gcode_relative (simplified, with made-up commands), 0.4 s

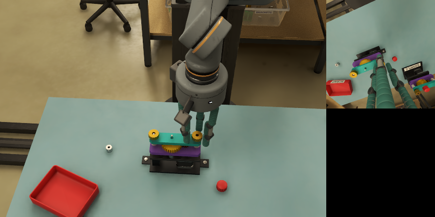R 600 -27 118, -1 0 -100, -36 93 0, 35. Base. Camera 1155 -46 857, -65 -7 -76, -8 100 -2

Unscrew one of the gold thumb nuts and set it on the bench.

G91 G1 X0.0 Y0.0 Z0.0 A0.0 B0.0 C8.5 S19.7
